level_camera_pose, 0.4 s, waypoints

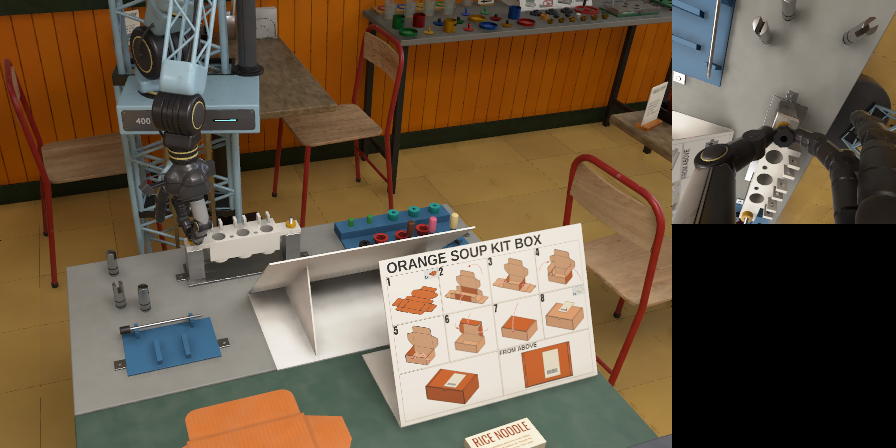R -285 858 1261, 1 100 0, -60 1 80, 22, tips 0 -24 176, 30 96 176, 0 22 178, -30 94 176. Base. Camera 1786, 2 55 83, 100 -3 0
R429715565501600500440501580022t500500500i500500500m500500500r500500500 B500500500

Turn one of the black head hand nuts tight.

R429715565501600500436501577024t500499500m500501500
